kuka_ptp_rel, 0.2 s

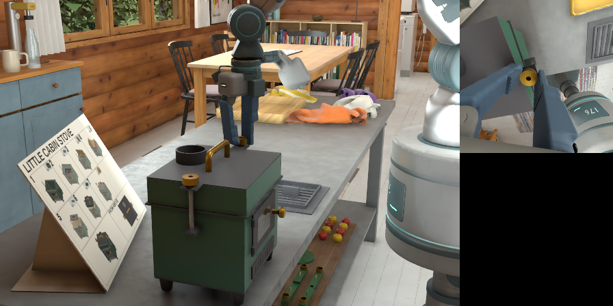R joints -9 25 114 0 41 -123, 513 73 255, 0 1 -100, -75 -66 0, 27. Torso joints 241. Base. Camera 479 1291 590, 5 -96 -29, -100 -5 0

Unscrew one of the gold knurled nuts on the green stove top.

PTP_REL {A1 0.37, A2 0.40, A3 -0.72, A4 0.05, A5 0.24, A6 -23.55}
GRIP(0.5)
